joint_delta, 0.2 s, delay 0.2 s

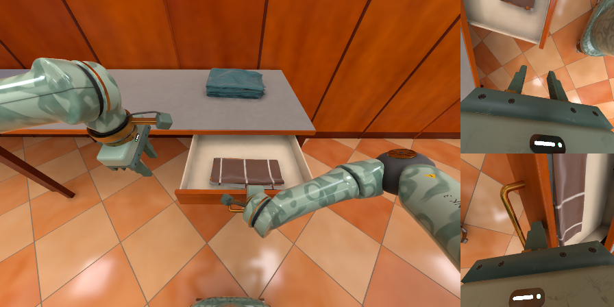R joints 87 24 -111 124 62 -107 55, 455 -72 710, 55 0 -83, 83 -1 55, 0. L joints 111 54 -85 130 126 -113 23, 457 205 914, 19 0 -98, -98 0 -19, 42. Torso joints 188. Base. Head 0 48. Camera 214 0 1219, 67 0 -74, 0 -100 0

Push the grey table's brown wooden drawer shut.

R506502511435447566434500 L499500500498500500498500 B500500500
